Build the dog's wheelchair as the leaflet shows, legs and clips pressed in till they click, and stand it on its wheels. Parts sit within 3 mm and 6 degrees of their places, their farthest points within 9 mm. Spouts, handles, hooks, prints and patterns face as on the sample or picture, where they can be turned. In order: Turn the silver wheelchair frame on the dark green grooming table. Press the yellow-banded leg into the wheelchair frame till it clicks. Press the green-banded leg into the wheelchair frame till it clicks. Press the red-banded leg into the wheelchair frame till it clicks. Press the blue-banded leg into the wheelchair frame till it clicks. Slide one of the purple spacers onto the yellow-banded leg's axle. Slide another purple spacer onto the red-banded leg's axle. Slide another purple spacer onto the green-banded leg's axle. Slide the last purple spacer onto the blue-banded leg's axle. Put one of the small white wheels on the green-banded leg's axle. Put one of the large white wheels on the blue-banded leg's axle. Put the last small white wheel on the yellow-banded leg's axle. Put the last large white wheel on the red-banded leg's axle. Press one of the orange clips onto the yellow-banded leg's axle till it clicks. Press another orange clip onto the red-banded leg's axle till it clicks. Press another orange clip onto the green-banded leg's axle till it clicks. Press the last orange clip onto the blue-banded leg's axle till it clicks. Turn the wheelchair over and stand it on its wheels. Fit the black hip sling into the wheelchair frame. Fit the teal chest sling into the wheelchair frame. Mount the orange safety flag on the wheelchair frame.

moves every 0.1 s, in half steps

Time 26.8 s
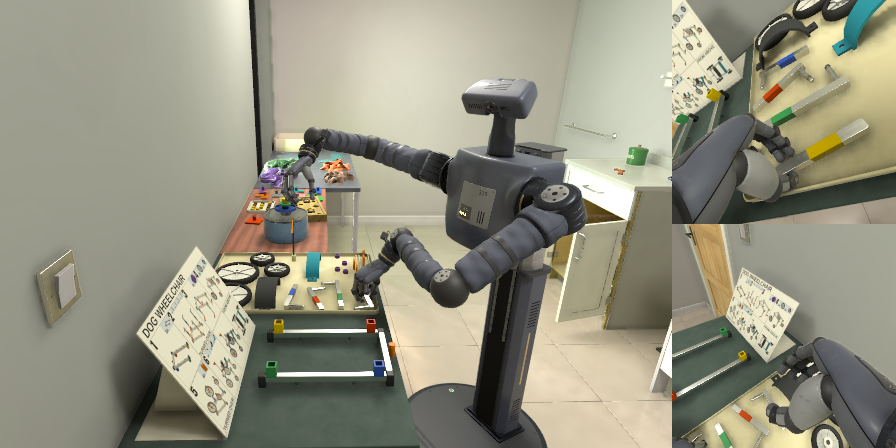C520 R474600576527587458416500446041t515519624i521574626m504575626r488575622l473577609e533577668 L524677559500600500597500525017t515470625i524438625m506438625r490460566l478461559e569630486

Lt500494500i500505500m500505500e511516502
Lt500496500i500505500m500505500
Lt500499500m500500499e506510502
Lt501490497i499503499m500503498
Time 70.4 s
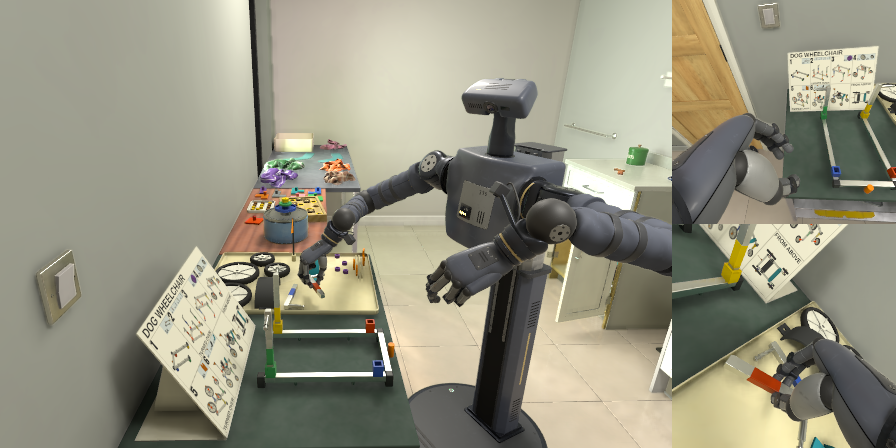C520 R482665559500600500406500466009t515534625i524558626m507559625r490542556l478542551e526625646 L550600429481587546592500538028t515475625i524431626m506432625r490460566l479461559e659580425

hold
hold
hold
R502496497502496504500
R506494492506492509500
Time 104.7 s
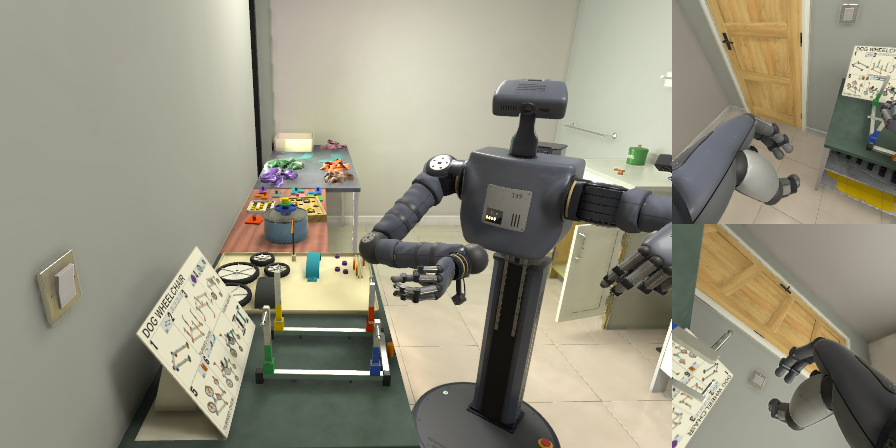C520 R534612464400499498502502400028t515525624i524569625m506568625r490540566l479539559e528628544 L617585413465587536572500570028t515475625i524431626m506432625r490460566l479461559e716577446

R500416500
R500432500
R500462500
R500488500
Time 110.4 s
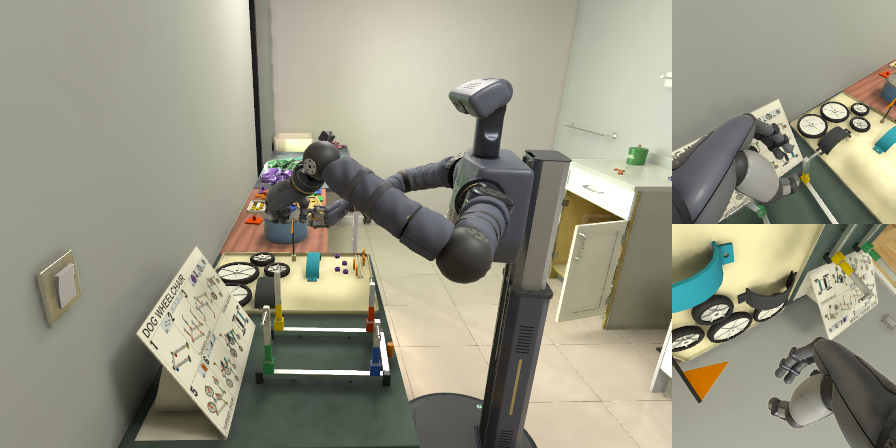C520 R477625605407504536470547417026t515526625i524567625m506567625r490540566l478539560e569610675 L474585487513587548597500475028t515475625i524431626m506432625r490460566l479461559e554577419

R507540543515474479500
R509538540515476479500
R512534535514478476500
R513530531515480474500
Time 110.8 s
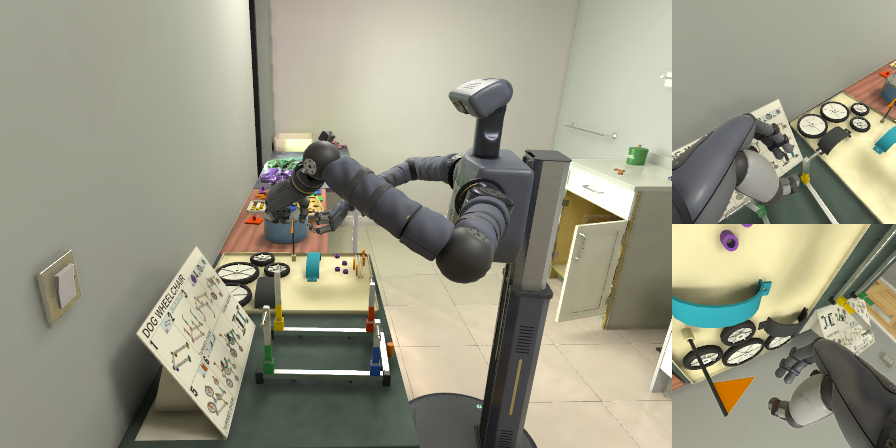C520 R479634613403517519495559420026t515526625i524567625m506567625r490540566l478539560e577599681 L474585487513587548597500475028t515475625i524431626m506432625r490460566l479461559e554577419

R515528525518482474500
R516526518516482472500
R519524515516480472500
R520522514518480471500
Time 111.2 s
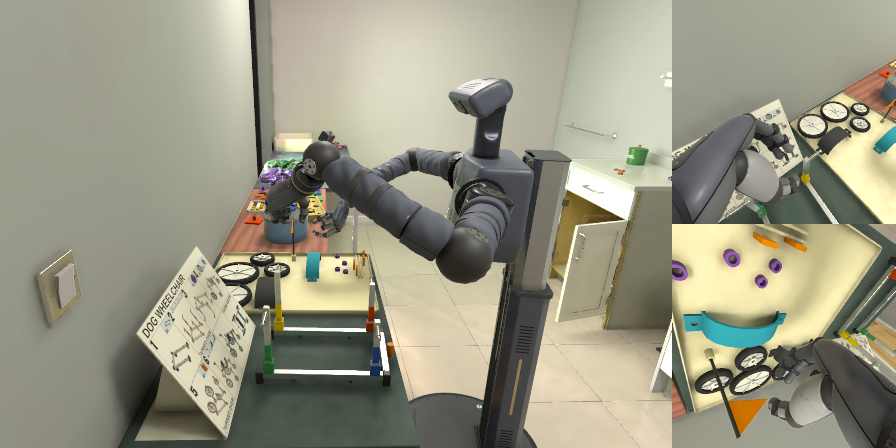C520 R483640618406534508519568429026t515526625i524567625m506567625r490540566l478539560e577590683 L474585487513587548597500475028t515475625i524431626m506432625r490460566l479461559e554577419

R519520515518482471500e487468498
R517518514515482471500e483474496
R517518514515482471500
R516520516516482470500
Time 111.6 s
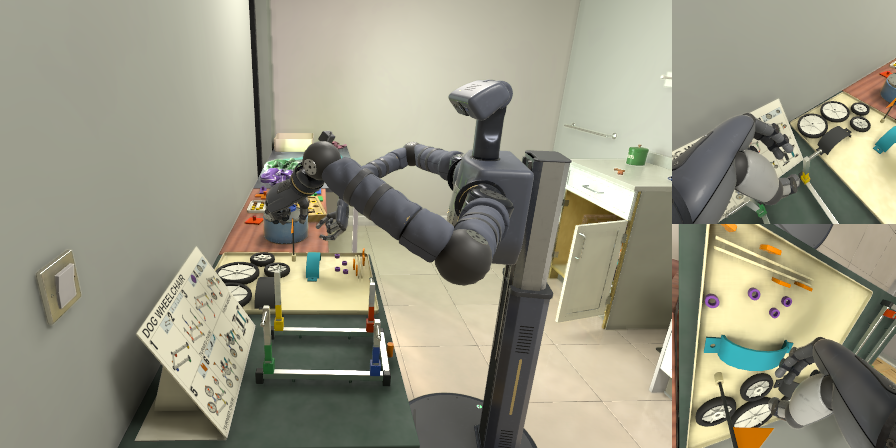C520 R487645621415553501543570442026t515526625i524567625m506567625r490540566l478539560e574585682 L474585487513587548597500475028t515475625i524431626m506432625r490460566l479461559e553578420

R515520517514484469500
R515520520513484470500
R515520520513484470500
R513520521511484469500
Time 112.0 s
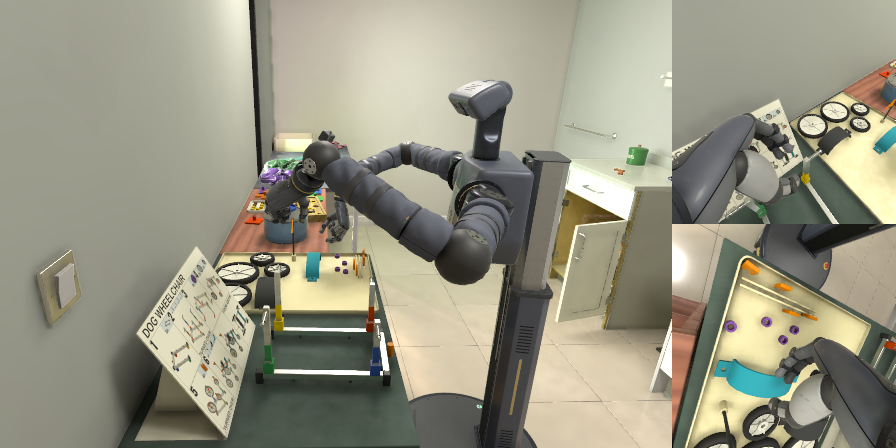C520 R491651625430572498565562457026t515526625i524567625m506567625r490540566l478539560e569584679 L474585487513587548597500475028t515475625i524431626m506432625r490460566l479461559e553578420

R511520522511484469500
R511522522511486469500
R511522522510486468500
R513522523508486467500
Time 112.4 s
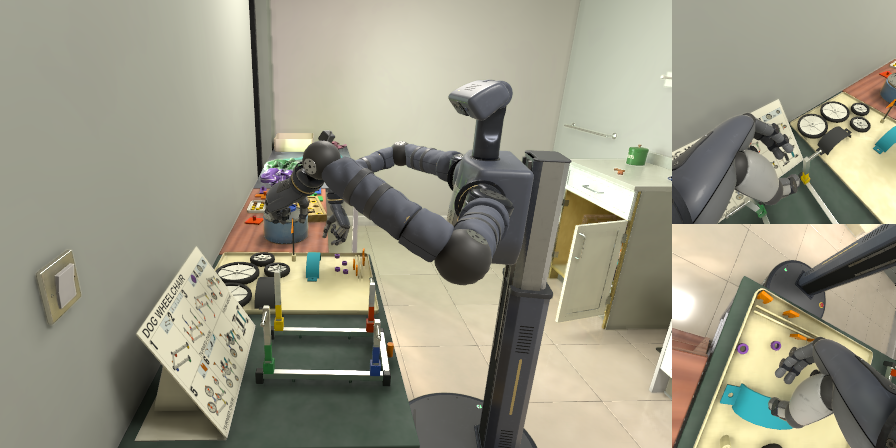C520 R495656630450586497583547470026t515526625i524567625m506567625r490540566l478539560e561584675 L474585487513587548597500475028t515475625i524431626m506432625r490460566l479461559e553578420

R512522525508488467500
R509522526508488467500
R510524524506488466500e461508469
R510526524506488466500e459512465
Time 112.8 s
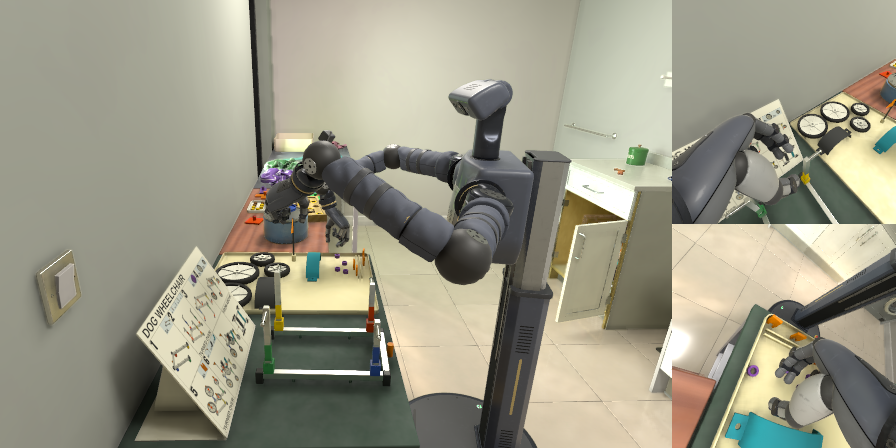C520 R498661636474597498595525481026t515526625i524567625m506567625r490540566l478539560e553586669 L474585487513587548597500475028t515475625i524431626m506432625r490460566l479461559e554578419

R509524526505490467500e462512464
R509522523504490469500
R506516516504492476500
R505512511503496485500
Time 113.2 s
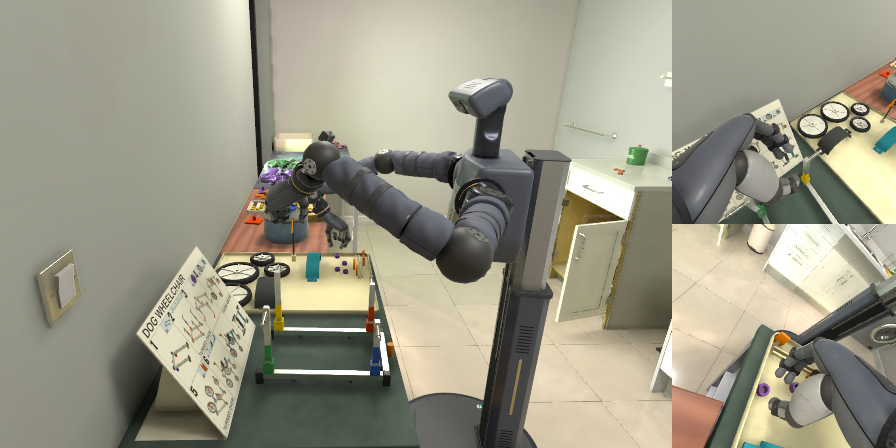C520 R501666640497600499599503489026t515526625i524567625m506567625r490540566l478539560e545590661 L474585487513587548597500475028t515475625i524431626m506432625r490460566l479461559e554577419

R503504507
hold
R502498501500500500500
R500500500
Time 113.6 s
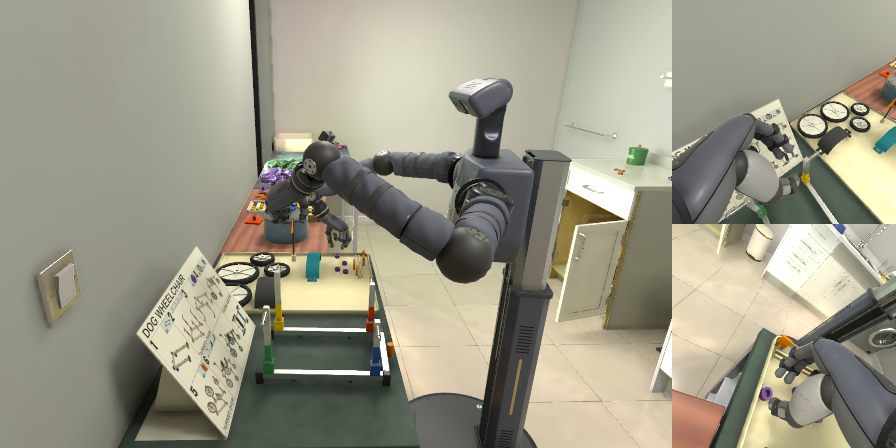C520 R501667641500600500599500489026t515526625i524567625m506567625r490540566l478539560e545590660 L474585487513587548597500475028t515475625i524431626m506432625r490460566l479461559e554577419

hold
hold
R500510500
R500522500
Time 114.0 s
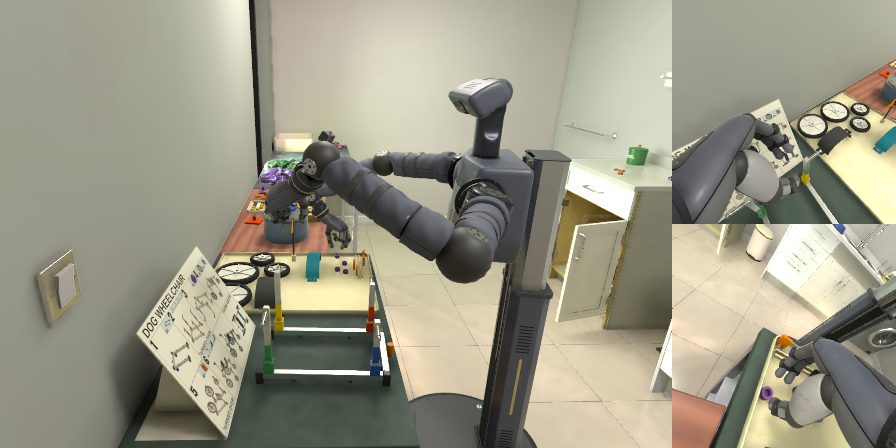C520 R501668641500600500599500489026t515526625i524567625m506567625r490540566l478539560e545591660 L474585487513587548597500475028t515475625i524431626m506432625r490460566l479461559e554577419

R500528500
R500530500
R500528500
R500524500
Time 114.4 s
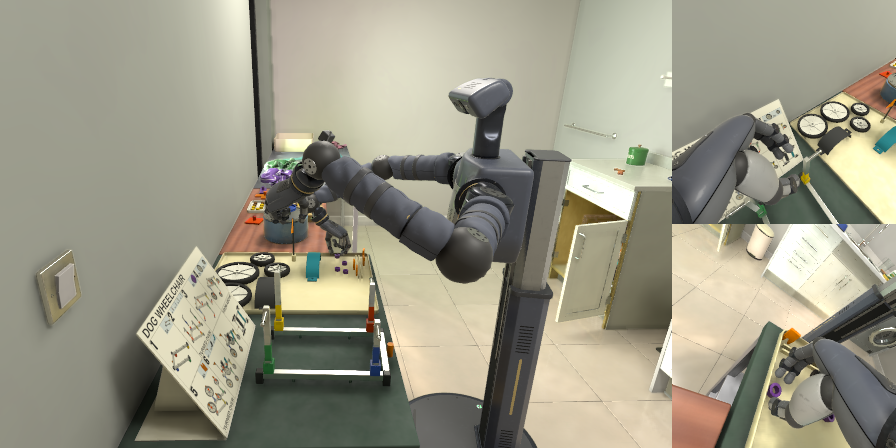C520 R501674641500600500599500489026t515526625i524567625m506567625r490540566l478539560e544595659 L474585487513587548597500475028t515475625i524431626m506432625r490460566l479461559e554577419

R500518500
R502514501t500506500i500497501m500496500
R502508501t500507500m500495500
Ri500496500m500495500
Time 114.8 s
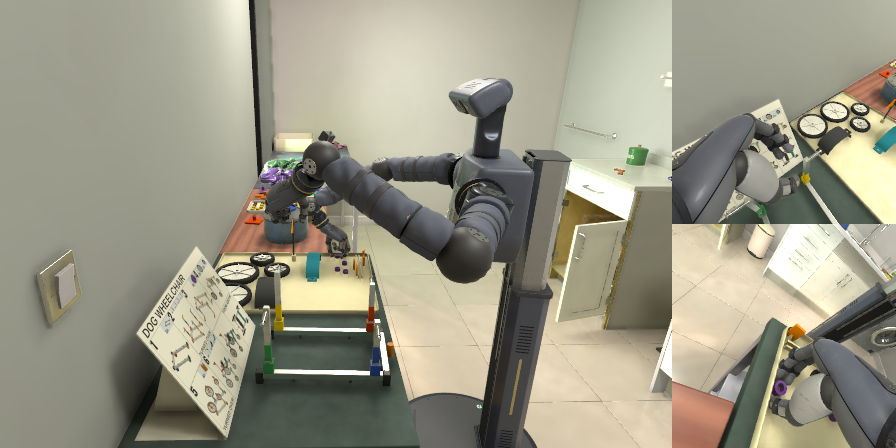C520 R501677641500600500599500489020t515529625i524566626m506564626r490540566l478539560e543596658 L474585487513587548597500475028t515475625i524431626m506432625r490460566l479461559e554577419

Rt500506500i500493500m500495500
R500504500t500506500m500495500
Ri500494500m500494500
Rt500504499i500497499m500499499
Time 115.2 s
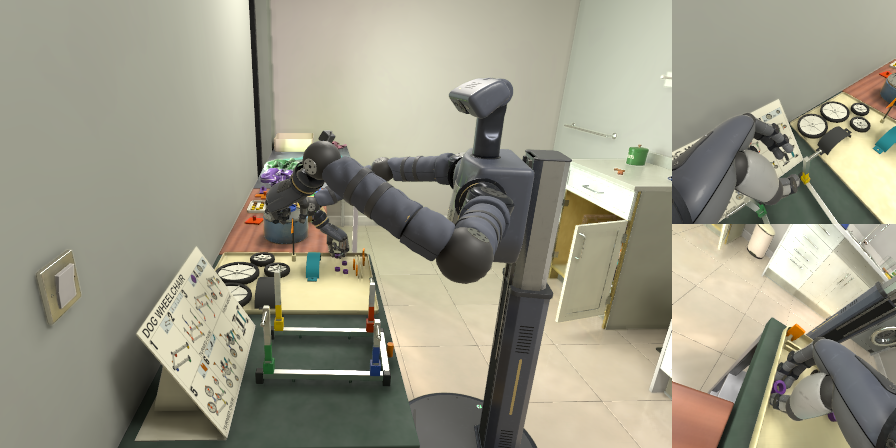C520 R501677641499600500599501489013t515533626i524561626m506560626r490540566l478539560e543596658 L474585487513587548597500475028t515475625i524431626m506432625r490460566l479461559e554577419

Rt500509497i499495498m500497498r500500499l501500499
Rt501513495i499494497m500496497r500500497l501500497
R502498501t501514495m500495497
R502488501i499493498m500494498r500500497l501500497
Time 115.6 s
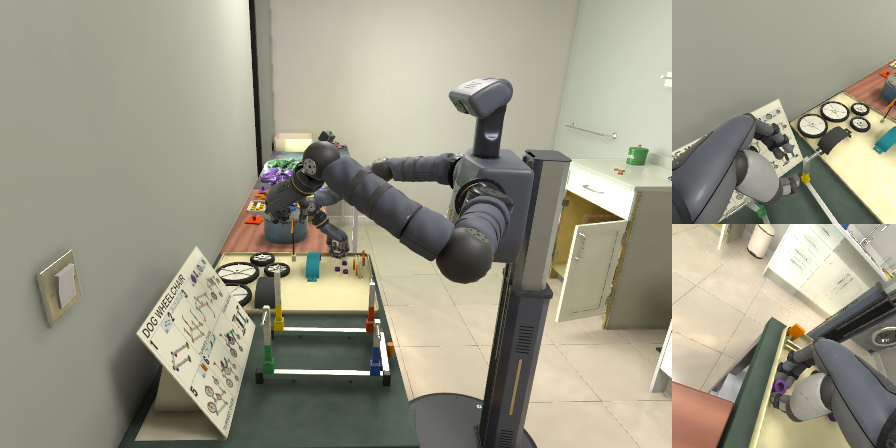C520 R501677641500600500599500489011t515534624i524561625m506559625r490540564l479539558e544596658 L474585487513587548597500475028t515475625i524431626m506432625r490460566l479461559e554577419

R501474503r500500497l501500497
R502462501i498492498e502474508
R500458500m500494497r500500497l500500498
R498460499r500500497l500500498
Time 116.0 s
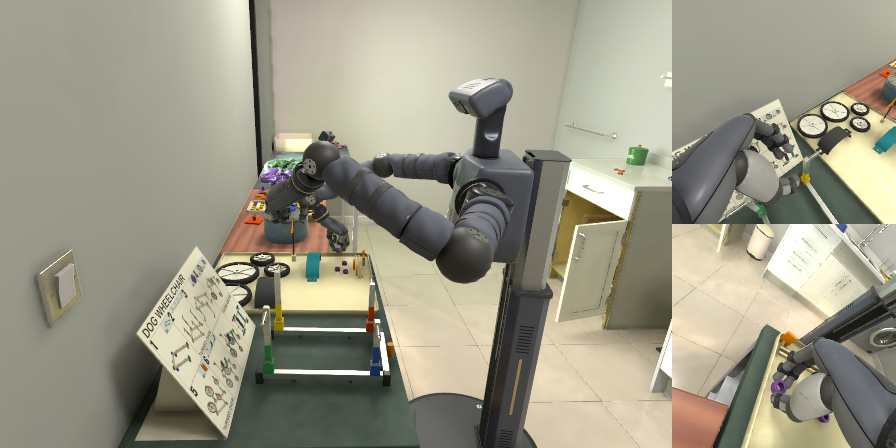C520 R501669641500600500599500489011t515534624i524561626m506559626r490540561l479539555e544592660 L474585487513587548597500475028t515475625i524431626m506432625r490460566l479461559e554577419

R500470500t501509498i499494498m500496498l500500498
R502482501r500501498l500501498
R500492500
Rt501510497r500501499l500501499
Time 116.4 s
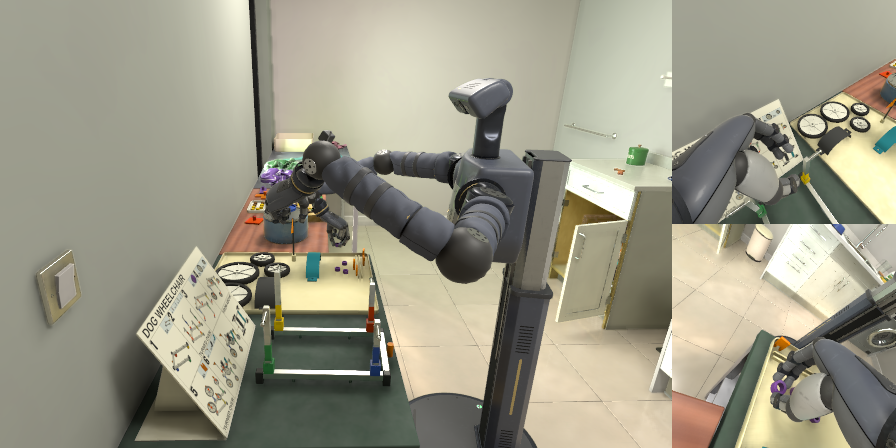C520 R501665641500600500599500489011t515534625i524560626m506559625r490541558l479540552e545590661 L474585487513587548597500475028t515475625i524431626m506432625r490460566l479461559e554577419

hold
R500500500r499501499l500501499
hold
R501500496499504502500
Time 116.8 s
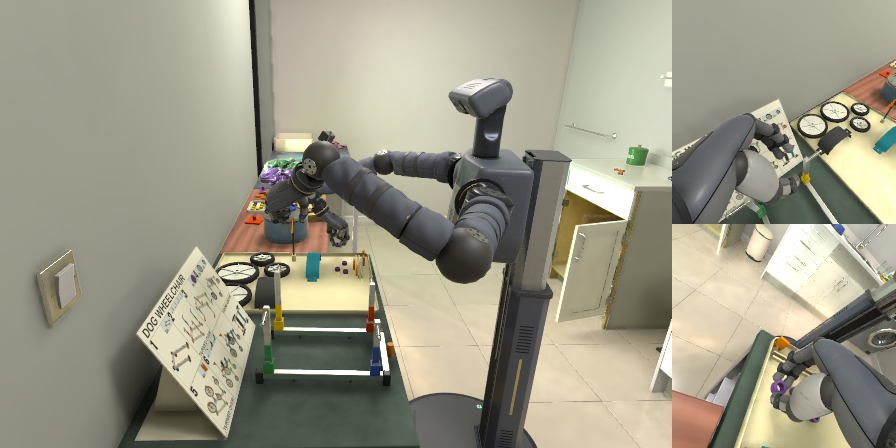C520 R501665641500600500599500489011t515534625i524560626m506559625r490542557l478541551e545590661 L474585487513587548597500475028t515475625i524431626m506432625r490460566l479461559e554577419

R500502490498510506500
R499504484498518511500
R499504477494526515500
R501504474493530517500
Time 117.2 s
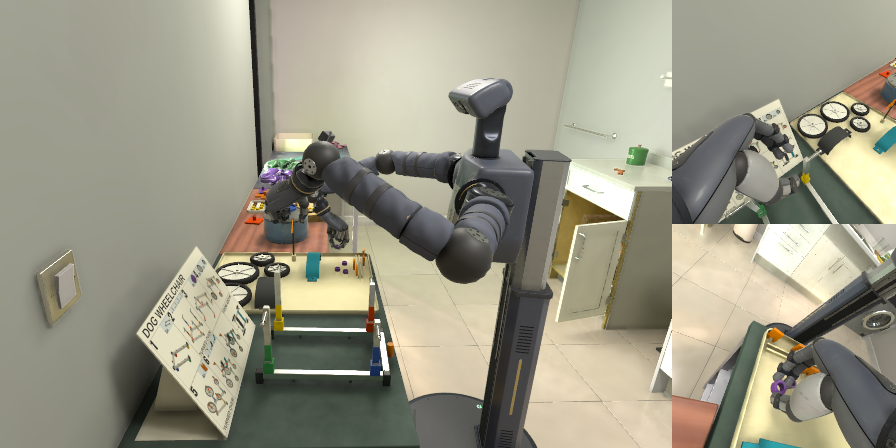C520 R500666637492600498597507476011t515534625i524560626m506559625r490542557l478541551e548590664 L474585487513587548597500475028t515475625i524431626m506432625r490460566l479461559e554577419

R499504473493532517500
R500504471494532515500e527496524
R500502471493532514500e526494522
R499500470491532513500
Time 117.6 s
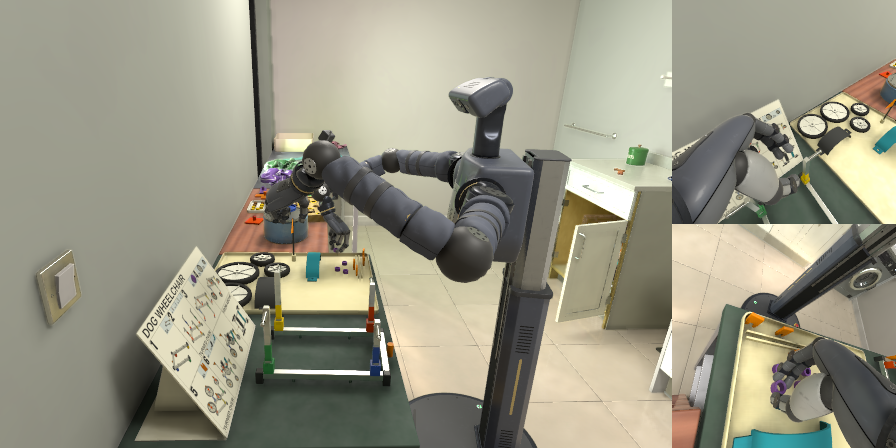C520 R500666631479598497586517453011t515534625i524560626m506559625r490542557l478541551e554590669 L474585487513587548597500475028t515475625i524431626m506432625r490460566l479461559e554577419

R499498470490534510500r500501499
R500496468492534509500
R501496470492534509500
R500494468490534508500
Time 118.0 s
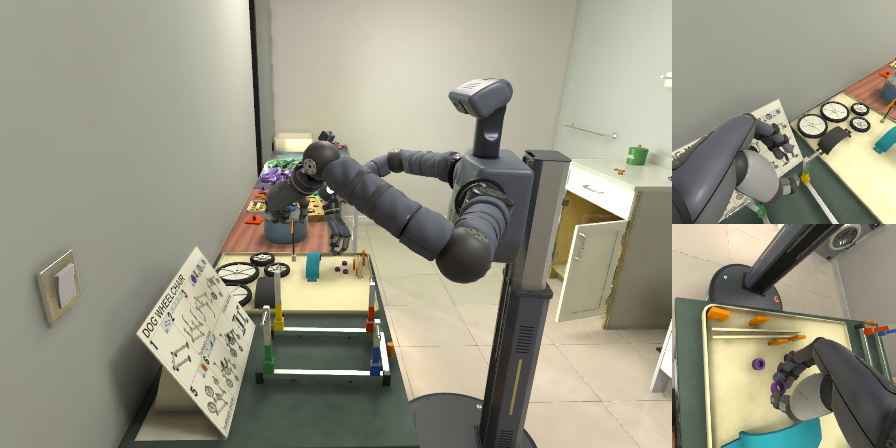C520 R499666624471596498569519431011t515534625i524560626m506559625r490542556l478541551e559591673 L474585487513587548597500475028t515475625i524431626m506432625r490460566l479461559e554577419

R499494466489534505500
R499494466491534503500e513496509
R500494464489534502500
R500492461488534499500
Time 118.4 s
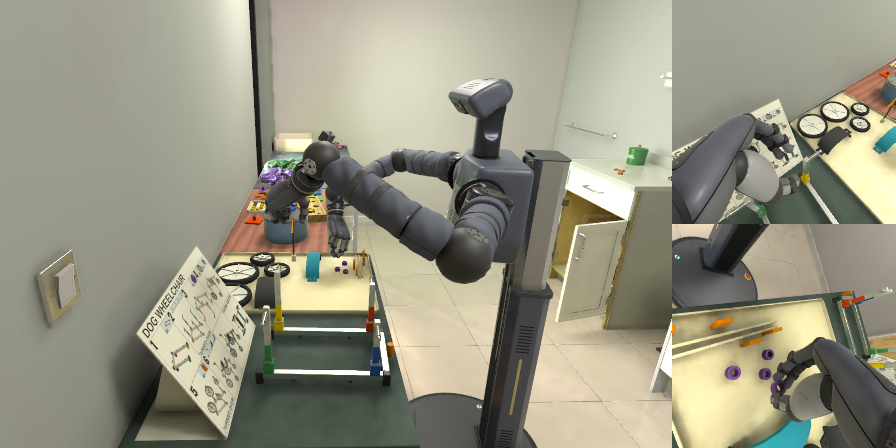C520 R499664616468595499548515413011t515534625i524560626m506559625r490542556l478541551e563591676 L474585487513587548597500475028t515475625i524431626m506432625r490460566l479461559e554577419

R500492461488534499500
R498492460489534498500
R498494457489534495500
R498494453490534493500
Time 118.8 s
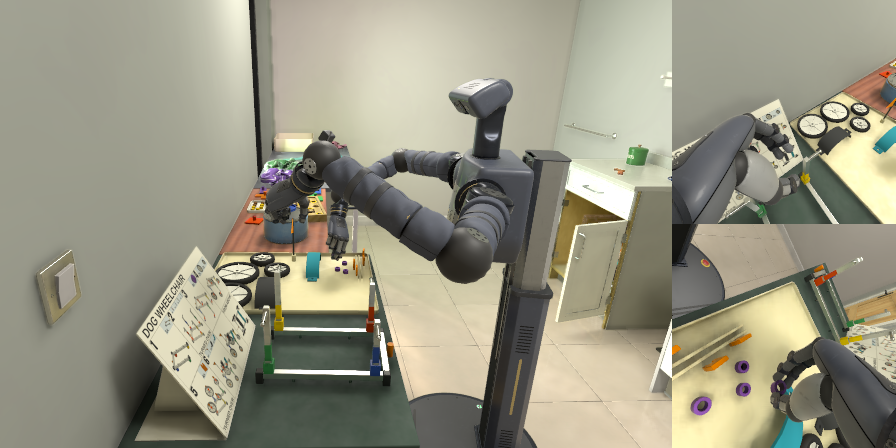C520 R499663607470595499523506403011t515534625i524560626m506559625r490542556l478541551e563591676 L474585487513587548597500475028t515475625i524431626m506432625r490460566l479461559e554577419

R497496452488532492500e487490494
R495496451490532490500e482488490
R493494449488532489500
R492494448488532489500
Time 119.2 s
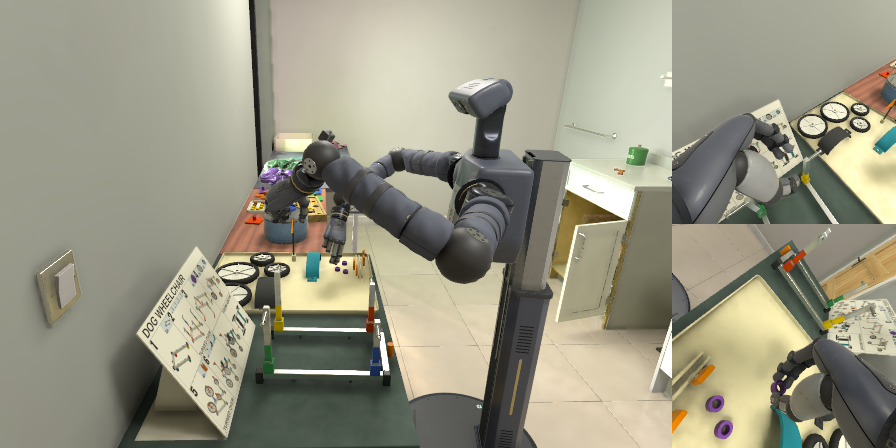C520 R498662596477597498499497400011t515534625i524560626m506559625r490542556l478541551e560590674 L474585487513587548597500475028t515475625i524431626m506432625r490460566l479461559e554577419

R492496451489532488500
R492494451487532487500
R492494451486532485500e471486478
R491494453486530485500
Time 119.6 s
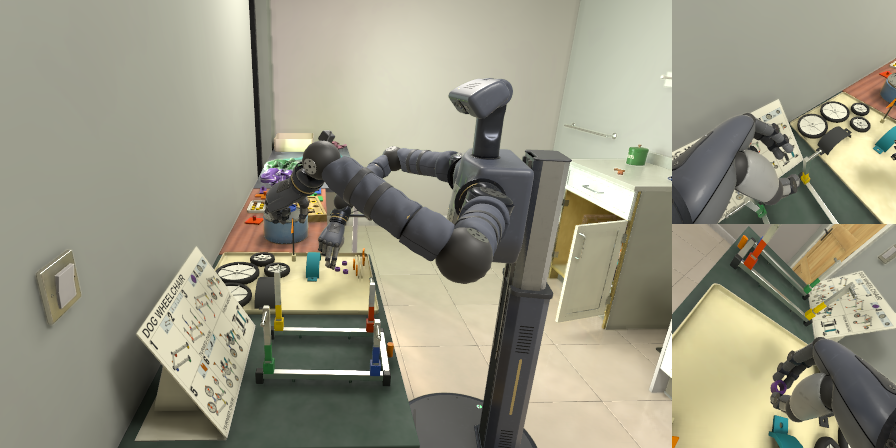C520 R496661585486599493474489404011t515534625i524560626m506559625r490542556l478541551e554587669 L474585487513587548597500475028t515475625i524431626m506432625r490460566l479461559e554577419

R492492456486530485500
R492492458484530484500
R494492462483526486500
R496494478490516493500
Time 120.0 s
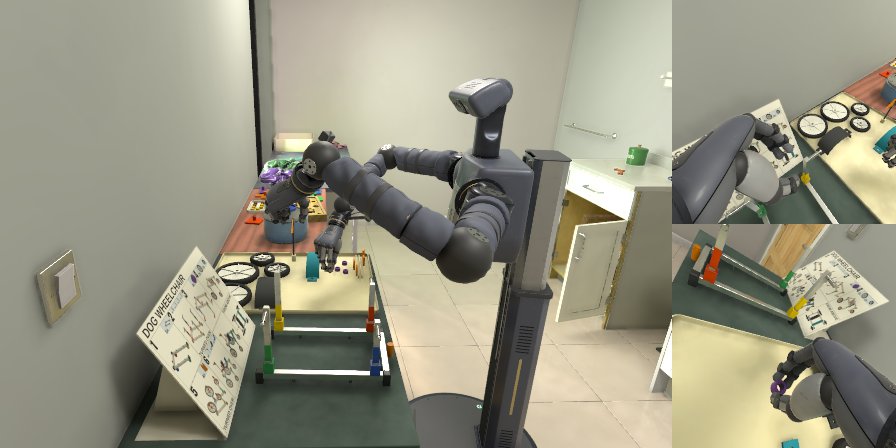C520 R495659575495598483452483414011t515534625i524560626m506559625r490542556l478541551e549586665 L474585487513587548597500475028t515475625i524431626m506432625r490460566l479461559e554577419

R499498494497506498500
hold
R502500501
hold
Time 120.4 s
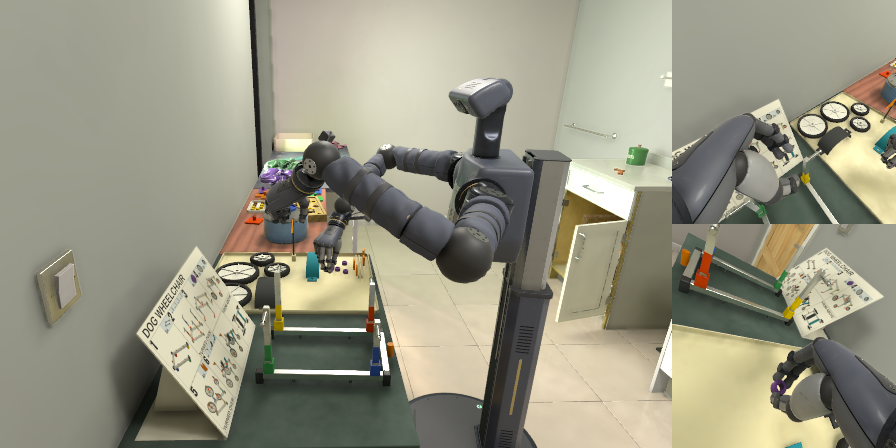C520 R495659574496598482450482415011t515534625i524560626m506559625r490542556l478541551e548585665 L474585487513587548597500475028t515475625i524431626m506432625r490460566l479461559e554577419

R499500497498502499500
R497496486493512493500
R496492471485522487500e486494485
R495488465481524485500
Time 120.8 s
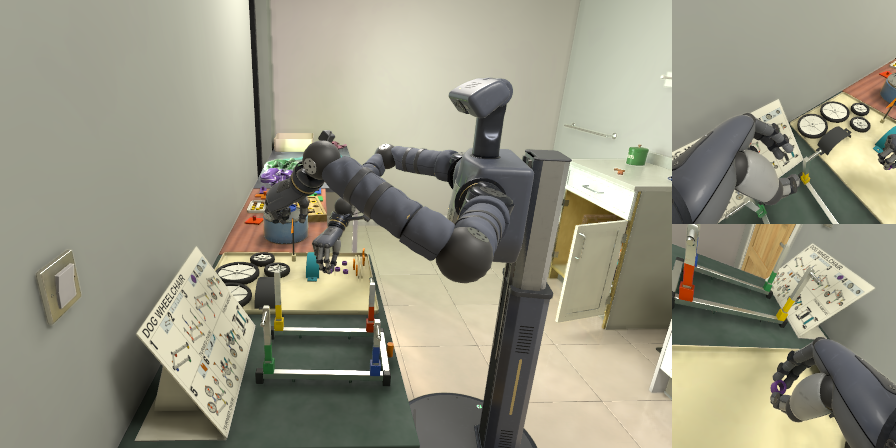C520 R494658569500597474439480423011t515534625i524560626m506559625r490542556l478541551e547585663 L474585487513587548597500475028t515475625i524431626m506432625r490460566l479461559e554577419

R494488467482524483500t502510497
R494490469481526482500
R493490471479524481500
R495488472479524481500
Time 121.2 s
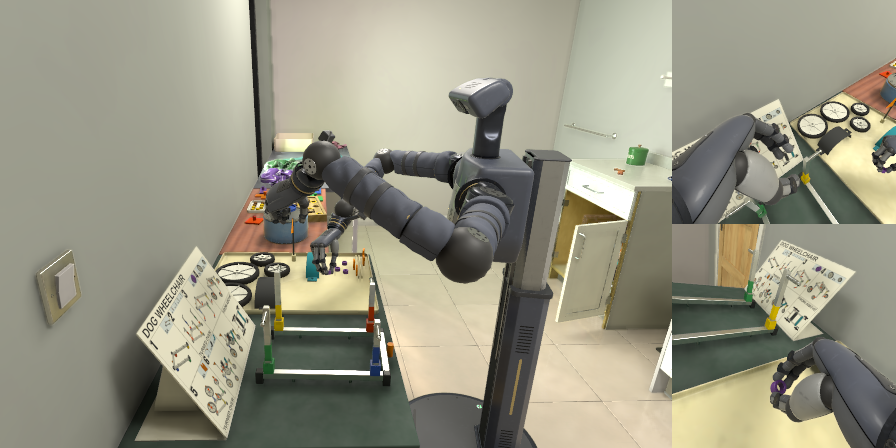C520 R493655562507591460424479439011t516534625i524561626m506559625r490542556l478541551e546589662 L474585487513587548597500475028t515475625i524431626m506432625r490460566l479461559e554577419

R493488471479524481500
R492488473477522480500
R491488474477520480500
R492490476477518480500
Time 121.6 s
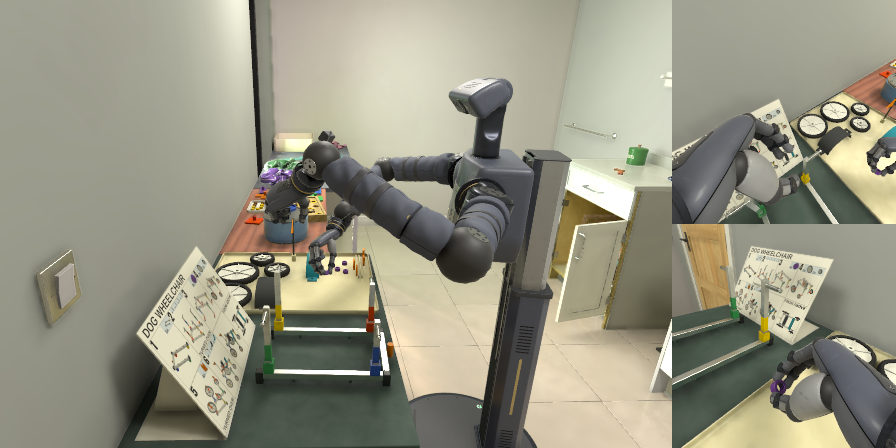C520 R492652555513582444412484456011t516534625i524561626m506559625r490542556l478541551e546597661 L474585487513587548597500475028t515475625i524431626m506432625r490460566l479461559e554577419

R492490476479518478500
R490490476480518476500
R487490477480518476500
R484488477477516477500
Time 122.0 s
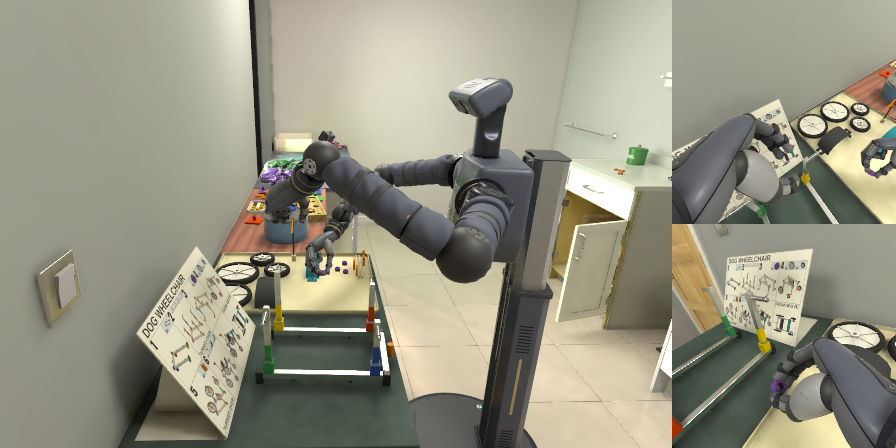C520 R490649549518568429405494470011t516534625i524561626m506559625r490542556l478541551e545603658 L474585487513587548597500475028t515475625i524431626m506432625r490460566l479461559e554577419

R480488479477516477500
R476488481477518477500e491514484
R473486479476518479500e491512484
R469484481475516480500e491516482
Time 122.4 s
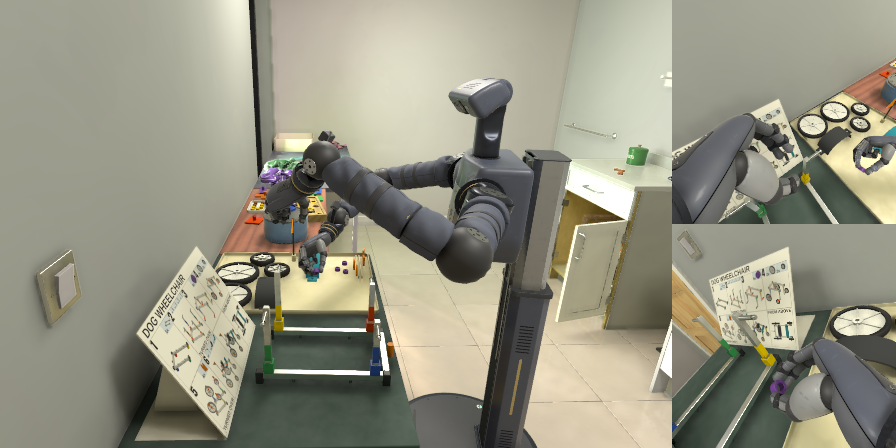C520 R484645544518550416402507483011t516534625i524561626m506559625r490542556l478541551e543606655 L474585487513587548597500475028t515475625i524431626m506432625r490460566l479461559e554577419

R466482482475516480500e492520480
R465484484476516479500e491522477
R462482484476516479500e491518477
R462484484475514480500
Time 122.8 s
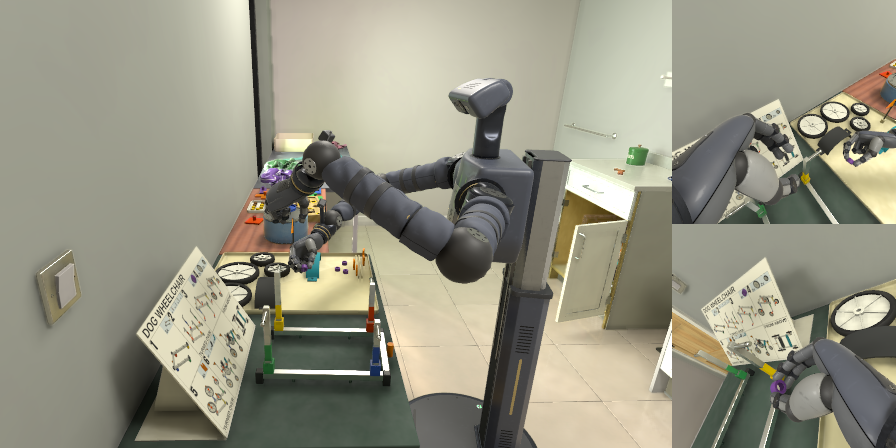C520 R476641540515531406403521492011t516534625i524561626m506559625r490542556l478541551e542610650 L474585487513587548597500475028t515475625i524431626m506432625r490460566l479461559e554577419

R461484486475514480500
R460484487474514478500
R460482487474514478500
R462484488476514479500
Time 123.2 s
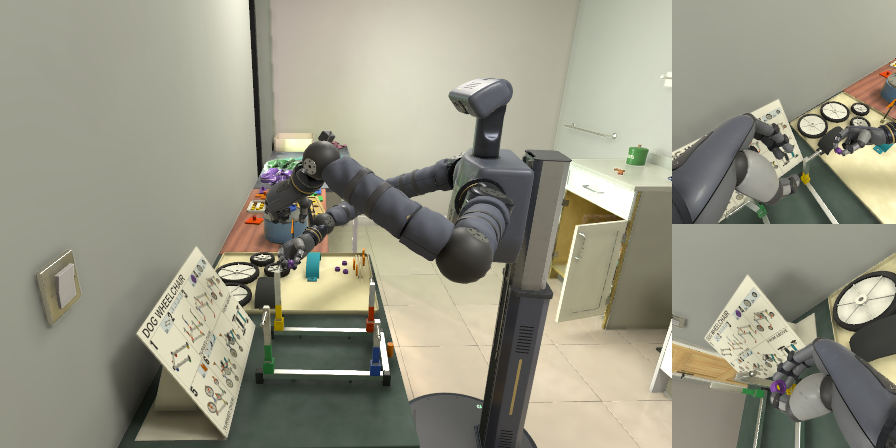C520 R467636536508509401407536496011t516534625i524561626m506559625r490542556l478541551e540616644 L474585487513587548597500475028t515475625i524431626m506432625r490460566l479461559e554577419

R463486487476512479500
R472490481481508482500
R482492473488506489500
R491494470
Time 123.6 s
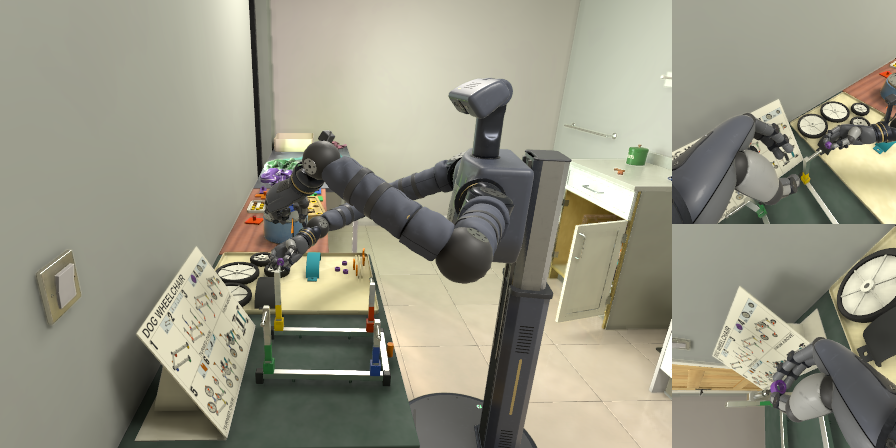C520 R461633531502496400411546496011t516534625i524561626m506559625r490542556l478541551e539619637 L474585487513587548597500475028t515475625i524431626m506432625r490460566l479461559e554577419

R499498473
R500500486
hold
hold
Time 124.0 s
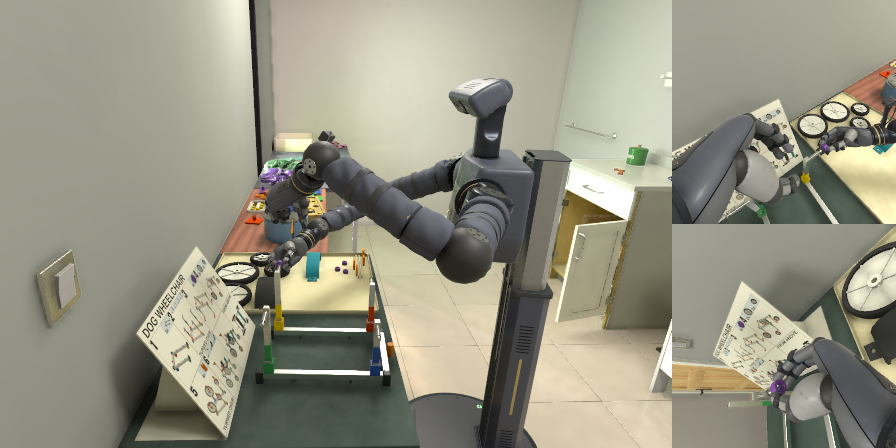C520 R461634528502496400411545496011t516534625i524561626m506559625r490542556l478541551e537618635 L474585487513587548597500475028t515475625i524431626m506432625r490460566l479461559e554577419

R501498496503502499500
R501498491504502498500
R502498487506502499500e478448497
R503500485e474438492
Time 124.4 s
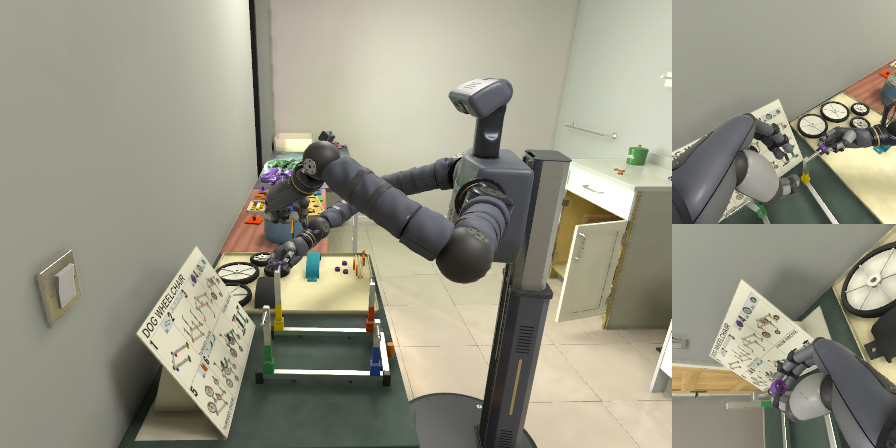C520 R461633526501499400411546499011t516534625i524561626m506559625r490542556l478541551e534610635 L474585487513587548597500475028t515475625i524431626m506432625r490460566l479461559e554577419

R502498482e471434485
R501500481e475438476
R499500477e480448472
R499500473e482464466
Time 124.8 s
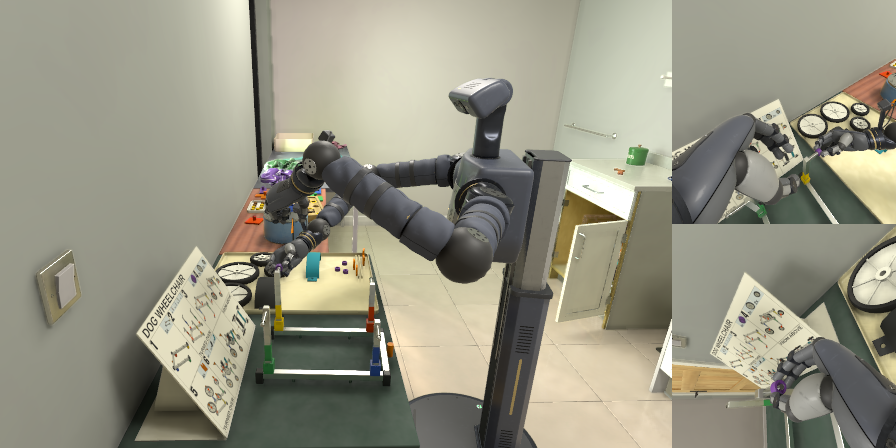C520 R461633521501499400411546499011t516534625i524560626m506559625r490542556l478541551e528597630 L474585487513587548597500475028t515475625i524431626m506432625r490460566l479461559e554577419

R499500470
R500500468
R501500474
R501500481t500510497m500497499
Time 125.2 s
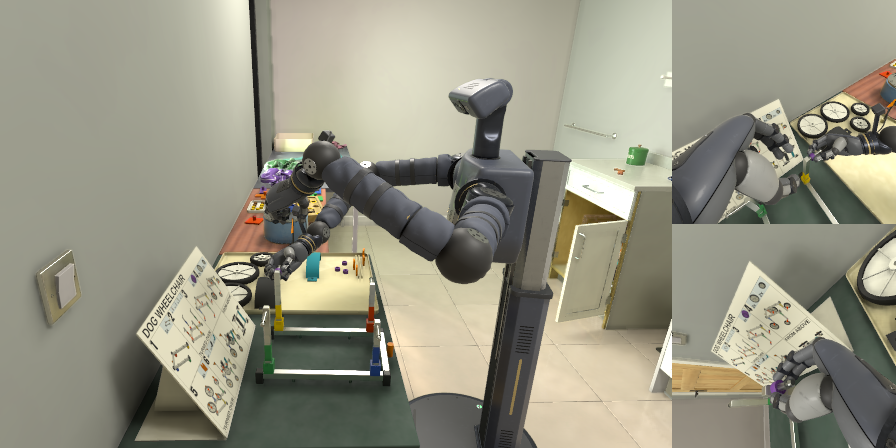C520 R461633515501500400411546499011t516534625i524560626m506559625r490542556l478541551e526593623 L474585487513587548597500475028t515475625i524431626m506432625r490460566l479461559e554577419

R500500490
hold
hold
hold
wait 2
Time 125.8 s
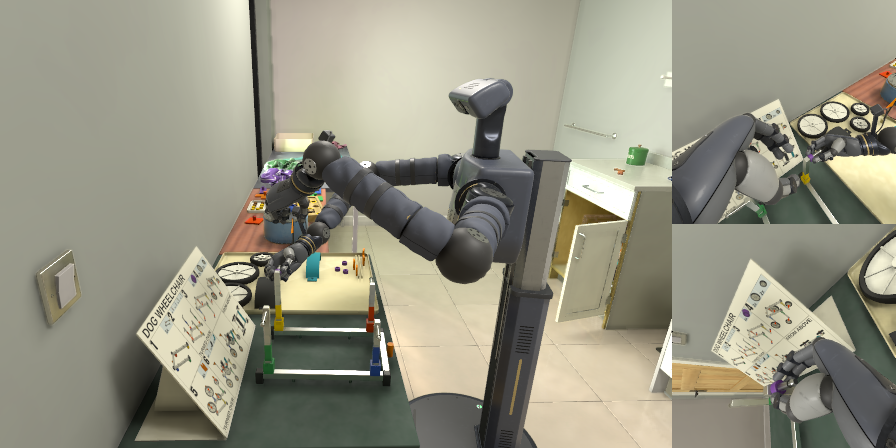C520 R461633514501500400411546499011t515534625i524560626m506559625r490542556l478541551e526592622 L474585487513587548597500475028t515475625i524431626m506432625r490460566l479461559e554577419

R500502500
hold
hold
Rt501505499i499497500m500498500
Rt500499500i500499500m500499500
